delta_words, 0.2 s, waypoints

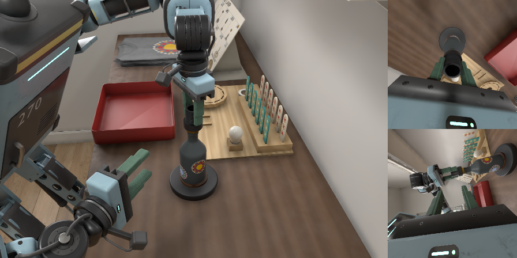R -101 441 461, 47 1 88, 0 100 -1, 44. L -4 457 653, 0 100 0, -51 0 86, 37. Base. Camera 695, 0 61 79, 100 1 0

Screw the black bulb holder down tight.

R near 1 tipright 1 L left 1 up 1 near 1 tipnear 1 cw 51 tipleft 1 close 9 B499500500
